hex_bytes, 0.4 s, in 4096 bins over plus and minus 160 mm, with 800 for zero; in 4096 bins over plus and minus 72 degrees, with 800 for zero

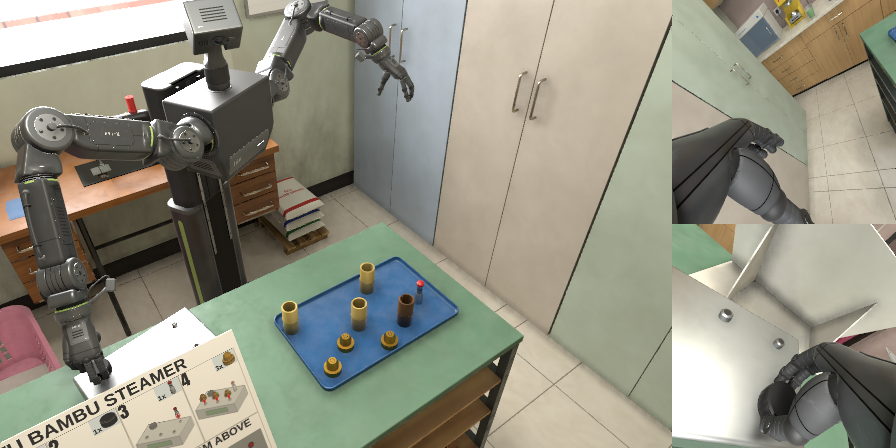R -494 836 598, 0 100 0, 42 0 -91, 32, tips 14 16 104, 20 60 105, 4 61 106, -9 35 47, -18 35 43. L 171 634 1458, 0 100 0, -89 0 45, 81, tips 13 10 103, 18 -89 104, 3 -90 105, -11 -90 102, -24 -88 86. Base. Camera 929, -1 62 79, 100 2 0

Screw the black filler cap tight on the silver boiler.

8047FB7FB8017FD5718347FD79880880585E80A7F885D80A8008008007FC7FF80D7FB800802800800800000800800800800800800800800800800800800800800800800800800
